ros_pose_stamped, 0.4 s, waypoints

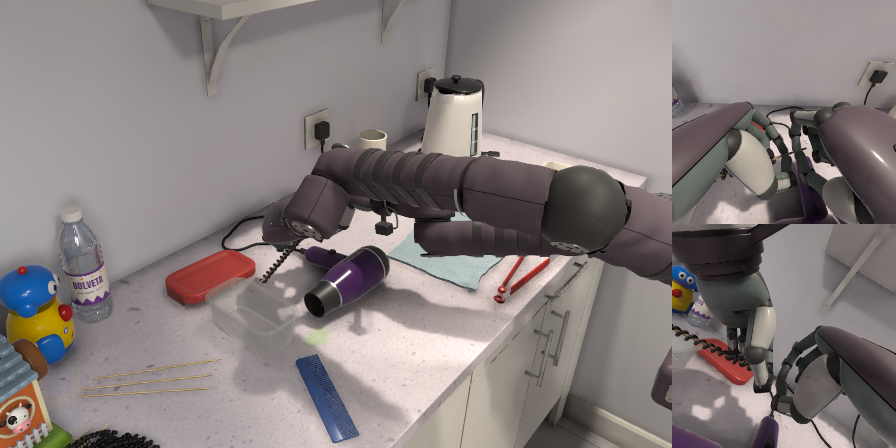R 787 358 105, 59 22 -78, 76 19 63, 0, tips 17 34 122, 19 46 124, 7 38 65, -10 36 57, -23 35 52. L 779 370 95, 15 -63 -77, -97 -22 0, 0, tips 17 -34 122, 17 -49 122, 7 -36 70, -9 -34 62, -22 -34 55. Camera 109 1072 689, 56 -66 -51, -76 -65 0
right_pose: {position: {x: 0.7869, y: 0.3579, z: 0.1053}, orientation: {x: 0.571, y: 0.750, z: 0.282, w: 0.178}}
right_gripper: {position: 0.0000}
right_thumb: {thumb_x: 0.0172, thumb_y: 0.0339, thumb_z: 0.1217}
right_index: {index_x: 0.0190, index_y: 0.0458, index_z: 0.1236}
right_middle: {middle_x: 0.0072, middle_y: 0.0377, middle_z: 0.0652}
right_ring: {ring_x: -0.0097, ring_y: 0.0362, ring_z: 0.0572}
right_little: {little_x: -0.0233, little_y: 0.0353, little_z: 0.0517}
left_pose: {position: {x: 0.7789, y: 0.3703, z: 0.0949}, orientation: {x: 0.735, y: -0.585, z: 0.268, w: 0.213}}
left_gripper: {position: 0.0000}
left_thumb: {thumb_x: 0.0168, thumb_y: -0.0335, thumb_z: 0.1216}
left_index: {index_x: 0.0174, index_y: -0.0491, index_z: 0.1219}
left_middle: {middle_x: 0.0071, middle_y: -0.0358, middle_z: 0.0701}
left_ring: {ring_x: -0.0088, ring_y: -0.0341, ring_z: 0.0616}
left_little: {little_x: -0.0223, little_y: -0.0337, little_z: 0.0555}

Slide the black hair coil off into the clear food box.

right_pose: {position: {x: 0.7868, y: 0.3580, z: 0.1054}, orientation: {x: 0.570, y: 0.750, z: 0.283, w: 0.178}}
right_gripper: {position: 0.0004}
right_thumb: {thumb_x: 0.0194, thumb_y: 0.0403, thumb_z: 0.1194}
right_index: {index_x: 0.0193, index_y: 0.0377, index_z: 0.1183}
right_middle: {middle_x: 0.0072, middle_y: 0.0377, middle_z: 0.0651}
right_ring: {ring_x: -0.0098, ring_y: 0.0362, ring_z: 0.0571}
left_pose: {position: {x: 0.7787, y: 0.3703, z: 0.0947}, orientation: {x: 0.735, y: -0.585, z: 0.268, w: 0.213}}
left_thumb: {thumb_x: 0.0170, thumb_y: -0.0355, thumb_z: 0.1207}
left_index: {index_x: 0.0176, index_y: -0.0490, index_z: 0.1229}
left_middle: {middle_x: 0.0062, middle_y: -0.0354, middle_z: 0.0757}
left_ring: {ring_x: -0.0089, ring_y: -0.0326, ring_z: 0.0666}
left_little: {little_x: -0.0223, little_y: -0.0324, little_z: 0.0595}
